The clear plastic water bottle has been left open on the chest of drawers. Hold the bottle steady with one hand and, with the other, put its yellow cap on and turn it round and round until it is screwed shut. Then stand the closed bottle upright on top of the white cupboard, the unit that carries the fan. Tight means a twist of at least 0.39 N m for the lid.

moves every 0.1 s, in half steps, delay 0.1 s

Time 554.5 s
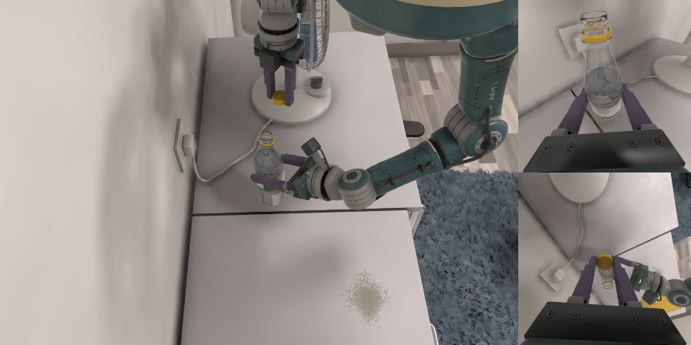C556 R501679416500600500584500445031e515612470 L493713405432544559566500575056e583665383

L536500584500532500500
L529500565500524500500
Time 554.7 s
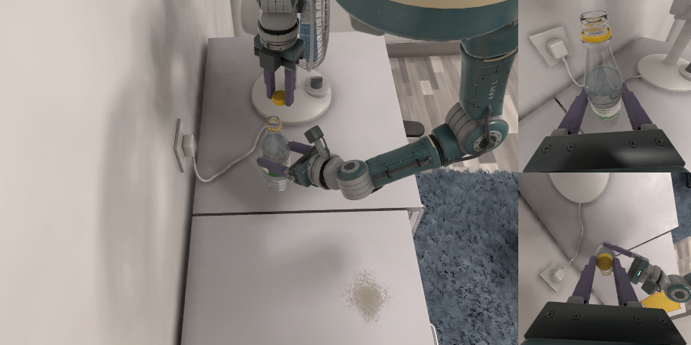C556 R501679416500600500584500445031e515612470 L496713412438544565572500569056e583665383

L516500539500514500500
L509500516500508500500
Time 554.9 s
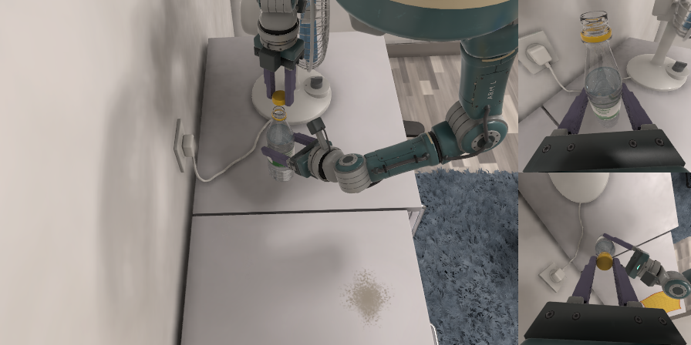C556 R501679416500600500584500445031e515612470 L498713418443544569577500563056e583665384

hold
hold
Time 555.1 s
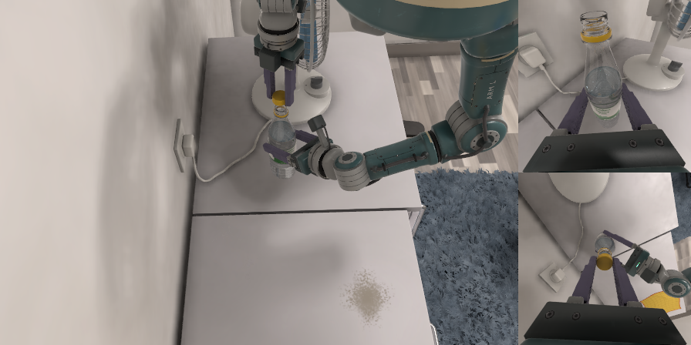C556 R501679416500600499584500445031e515612470 L499713419445544571579500562056e583665384

L498498500
hold
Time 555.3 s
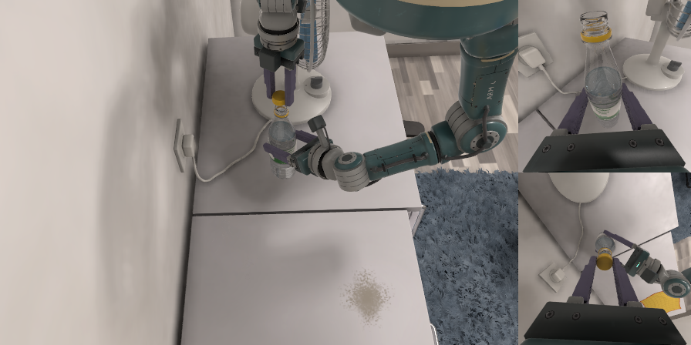C556 R501679416500600499584500445031e515612470 L499713419445544571579500562056e583665384

hold
R500514500
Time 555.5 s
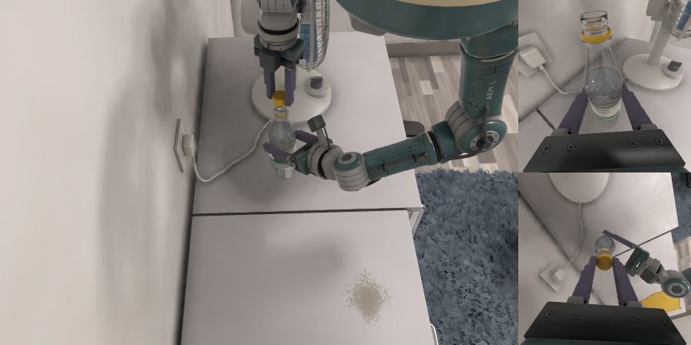C556 R501679416500600499584500445031e515612470 L499713419445544571579500562056e583665384

R502526502
R502524502
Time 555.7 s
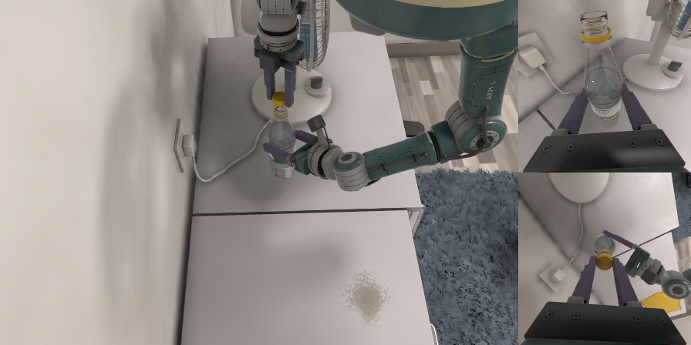C556 R502681416500600500584500445031e515614470 L499713419445544571579500562056e583665384

R500512500
hold
